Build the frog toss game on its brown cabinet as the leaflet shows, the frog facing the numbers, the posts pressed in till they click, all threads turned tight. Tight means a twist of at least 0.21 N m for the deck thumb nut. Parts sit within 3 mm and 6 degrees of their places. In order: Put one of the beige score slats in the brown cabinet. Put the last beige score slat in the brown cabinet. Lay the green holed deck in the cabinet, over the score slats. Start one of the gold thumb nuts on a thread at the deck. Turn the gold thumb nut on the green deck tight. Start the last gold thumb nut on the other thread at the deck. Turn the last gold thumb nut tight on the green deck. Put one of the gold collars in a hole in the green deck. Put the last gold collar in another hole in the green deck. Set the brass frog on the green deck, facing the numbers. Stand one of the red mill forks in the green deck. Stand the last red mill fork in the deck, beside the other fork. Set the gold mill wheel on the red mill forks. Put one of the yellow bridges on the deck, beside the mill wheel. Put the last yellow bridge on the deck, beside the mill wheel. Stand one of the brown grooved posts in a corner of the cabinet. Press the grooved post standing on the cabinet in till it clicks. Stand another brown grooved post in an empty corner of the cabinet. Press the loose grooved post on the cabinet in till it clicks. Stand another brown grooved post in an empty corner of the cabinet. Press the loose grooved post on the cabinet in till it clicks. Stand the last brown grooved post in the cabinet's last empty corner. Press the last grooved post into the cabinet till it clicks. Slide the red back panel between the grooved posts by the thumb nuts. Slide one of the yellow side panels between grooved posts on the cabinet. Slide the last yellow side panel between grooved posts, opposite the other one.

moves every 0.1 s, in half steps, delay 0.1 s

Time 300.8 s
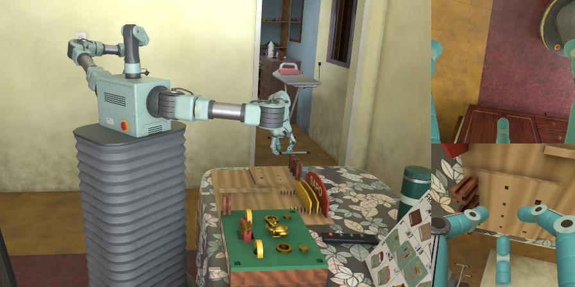C518 R578639667514597519408506538040t500472647i524514646m476514647e549581589 L382601786500600500573500432142t500582647i571459647m429459647e326538743

R584518633498544501500
R579532624499542498500
R569546608499536498500
R550558578500528497500
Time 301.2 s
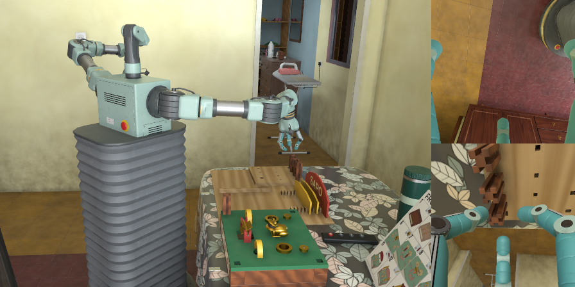C518 R590643687517598514418506557040t500472647i524514646m476514647e550582611 L382601786500600500573500432142t500582647i571459647m429459647e326538743

R532558546
R515542519502508499500
hold
hold
